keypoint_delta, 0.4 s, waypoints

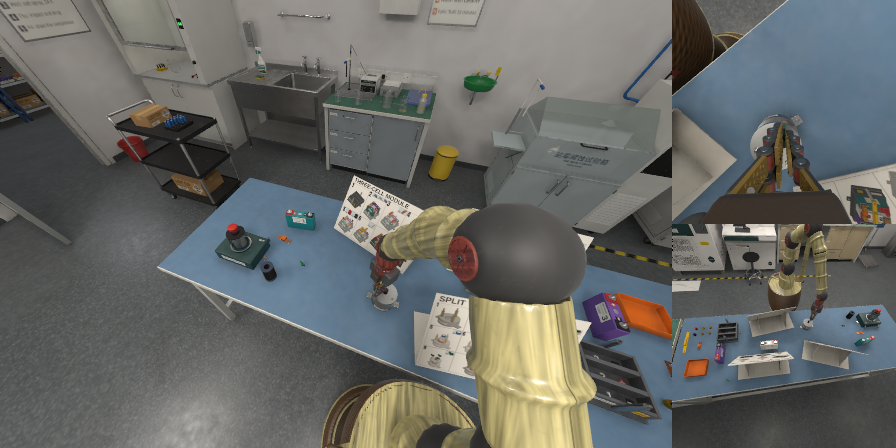R 161 807 381, 0 100 0, -59 0 81, 3. Base. Camera 922, 0 75 66, 100 0 0

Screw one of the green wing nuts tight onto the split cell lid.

R500505500497501504503501496 B500500500
